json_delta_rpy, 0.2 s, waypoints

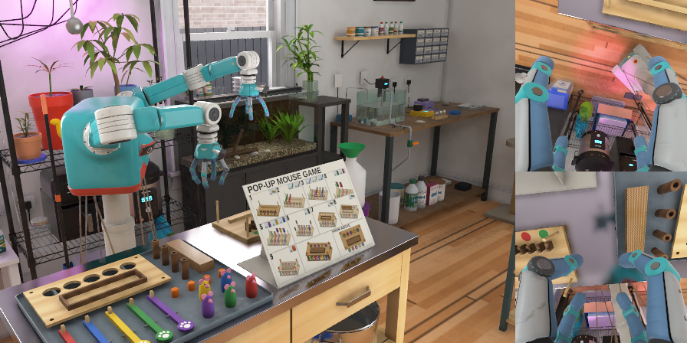R 365 -396 1152, 0 0 -100, -95 31 0, 59, tips 0 -36 123, 36 0 123, 0 36 123, -36 0 123. L 541 95 1266, 0 0 -100, 0 -100 0, 126, tips 0 73 123, 73 0 123, 0 -73 123, -73 0 123. Base. Camera 352 -1854 1625, 11 95 -29, 99 -12 -2

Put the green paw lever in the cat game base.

{"right": {"position": {"x": -31.7, "y": -38.9, "z": -16.3}, "rotation": {"roll": -0.4, "pitch": 0.3, "yaw": 1.0}, "grip": 0.47, "thumb": {"thumb_x": 0.0, "thumb_y": -0.2, "thumb_z": 0.0}, "index": {"index_x": 0.2, "index_y": 0.0, "index_z": 0.1}, "middle": {"middle_x": 0.0, "middle_y": 0.2, "middle_z": 0.0}, "ring": {"ring_x": -0.2, "ring_y": 0.0, "ring_z": 0.0}}, "left": {"position": {"x": 0.7, "y": 0.3, "z": -0.4}}}
